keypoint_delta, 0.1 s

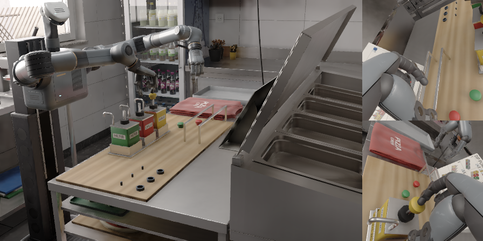R -158 429 1749, 4 100 4, 83 -5 56, 28, tips 16 16 124, 26 77 124, 6 44 75, -13 40 67. L 54 406 1906, 0 100 0, -16 0 99, 27, tips 17 -16 124, 26 -76 125, 6 -44 75, -13 -40 67. Base. Camera 649, -1 31 95, 100 2 0

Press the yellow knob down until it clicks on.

R505504502495498497487502492t500500500i499500501m500500499r500500500 L498511496500500505501500497t500502500i500498500m500500499r500500500
